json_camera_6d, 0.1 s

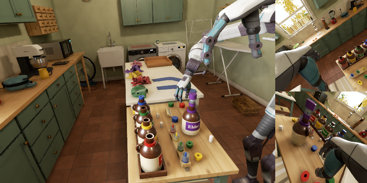R 337 47 1181, 7 90 42, -82 30 -49, 52, tips 21 22 153, 34 95 154, 9 95 155. L 258 -102 440, 8 90 43, 100 -9 2, 119, tips 22 14 152, 30 -130 154, 6 -130 154. Camera 664, -8 -90 -42
{"right": {"position": [0.337, 0.047, 1.181], "rotation": [0.568, 0.310, -0.763, -0.820, 0.297, -0.490], "gripper": 0.052, "thumb": [0.021, 0.022, 0.153], "index": [0.034, 0.095, 0.154], "middle": [0.009, 0.095, 0.155]}, "left": {"position": [0.258, -0.102, 0.440], "rotation": [-0.057, -0.423, 0.904, 0.995, -0.094, 0.019], "gripper": 0.119, "thumb": [0.022, 0.014, 0.152], "index": [0.030, -0.130, 0.154], "middle": [0.006, -0.130, 0.154]}}

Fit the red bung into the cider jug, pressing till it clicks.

{"right": {"position": [0.374, 0.072, 1.202], "rotation": [0.559, 0.311, -0.769, -0.826, 0.297, -0.480], "gripper": 0.052, "thumb": [0.022, 0.022, 0.153], "index": [0.034, 0.095, 0.154], "middle": [0.009, 0.095, 0.155]}, "left": {"position": [0.258, -0.102, 0.440], "rotation": [-0.057, -0.422, 0.905, 0.995, -0.094, 0.019], "gripper": 0.119, "thumb": [0.022, 0.014, 0.152], "index": [0.030, -0.130, 0.154], "middle": [0.006, -0.130, 0.154]}}
